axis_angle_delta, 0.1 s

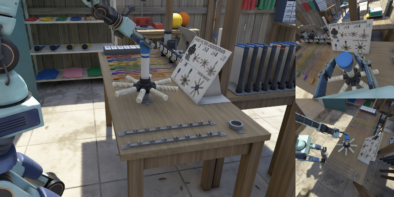R 651 53 297, 81 -3 -58, -4 -100 0, 72. Base. Camera -94 -804 534, 61 68 -42, 75 -66 2

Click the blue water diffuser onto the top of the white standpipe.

position: -2.5 0.1 1.8; rotation: -0.02 -0.22 -0.98 0.1
base: 0.0 0.0 0.0
